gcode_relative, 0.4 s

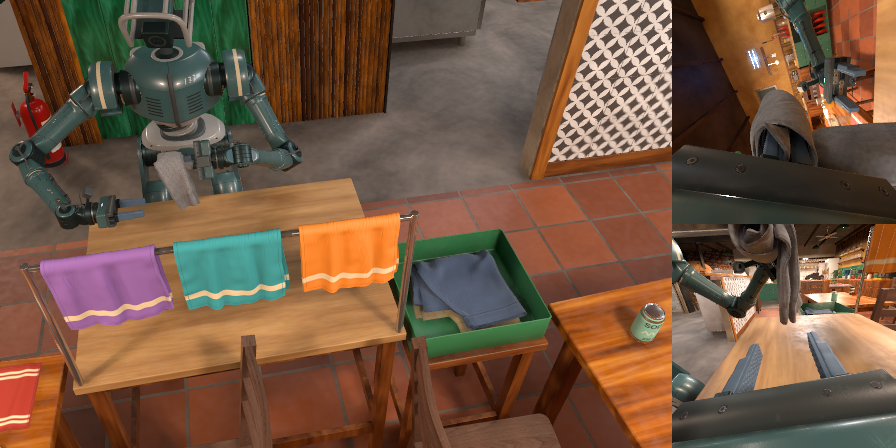R 463 -135 960, 2 100 0, 98 -2 18, 59. L 437 -25 1090, 0 -100 1, 49 -1 -87, 4. Base. Camera 1953 112 2242, -70 17 -69, 22 98 1

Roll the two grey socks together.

T1 G91 G1 X10.5 Y35.3 Z10.3 A-0.3 B2.3 C0.5 S68.0
T2 G91 G1 X0.0 Y0.0 Z0.0 A0.0 B0.0 C0.0 S3.5
